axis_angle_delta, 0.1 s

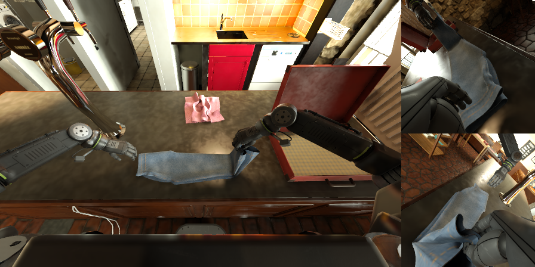R 420 -174 161, 0 -4 -100, -3 100 -5, 0, tips 13 47 99, 16 58 105, 3 55 104, -11 53 102, -23 54 92. L 416 341 83, 0 0 -100, -9 100 0, 50, tips 12 -8 104, 18 -70 105, 3 -71 106, -11 -71 102, -23 -73 92. Base. Head 0 52. Camera 129 0 636, 62 0 -79, 0 -100 0

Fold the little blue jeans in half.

right position: -0.1 3.3 0.5; rotation: -1.00 0.03 0.00 2.0; thumb: 0.5 2.5 -1.9; index: 0.1 -2.4 -0.9; middle: 0.1 -0.8 -0.4; ring: 0.0 0.1 -0.1; little: 0.0 0.0 0.0
left position: 0.0 0.0 0.0; gripper: 5.0; thumb: 0.0 0.0 0.0; index: 0.0 0.0 0.0; middle: 0.0 0.0 0.0; ring: 0.0 0.0 0.0; little: 0.0 0.0 0.0
base: 0.0 0.0 0.0
